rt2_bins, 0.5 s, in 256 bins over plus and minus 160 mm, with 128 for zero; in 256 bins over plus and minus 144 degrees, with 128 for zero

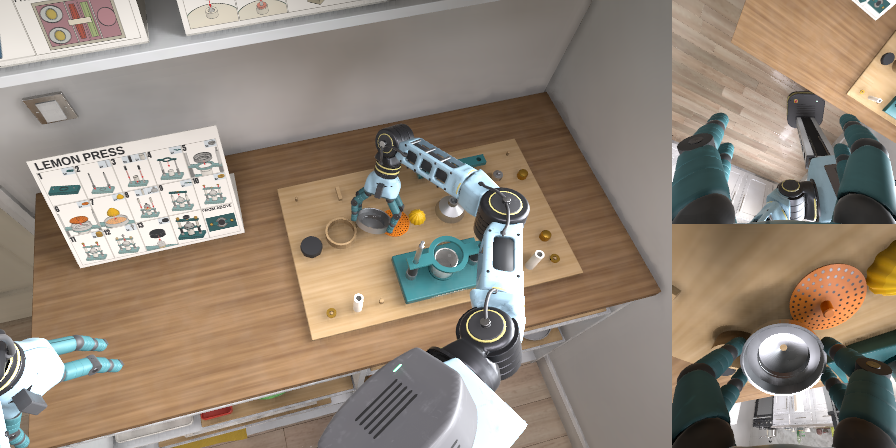R 462 -400 928, -21 43 -88, -90 -43 0, 75, tips 19 -46 131, 19 45 131, -19 47 131, -19 -47 131. L 413 260 1386, 0 0 -100, 0 -100 0, 112, tips 19 66 131, 19 -66 131, -19 -66 131, -19 66 131. Base. Camera 98 81 2047, 33 -32 -89, -69 -72 0

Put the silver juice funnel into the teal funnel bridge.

0 67 85 186 117 123 118 117 128 128 128 128 128 128 128 128 128 128 128 128 127 128 128 128 128 128 0 128 128 128 128 128 128 128 128 128 128 128 128 128 128 128
